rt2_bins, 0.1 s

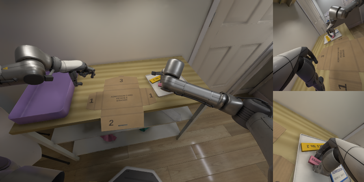R 666 -97 20, 1 0 -100, 100 -7 1, 22, tips 15 28 134, 26 65 135, 7 67 135, -11 44 71. L 529 321 125, 12 -11 -99, -74 65 -17, 31, tips 14 -18 123, 17 -83 124, 7 -47 80, -11 -44 71. Base. Head 7 48. Camera 132 11 530, 66 8 -75, 12 -99 0

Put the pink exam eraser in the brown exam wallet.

0 128 128 129 128 128 128 243 128 131 127 128 127 128 128 127 127 128 128 127 128 128 128 128 128 128 178 128 128 128 128 128 128 128 128 128 128 128 128 128 128 128 128 128
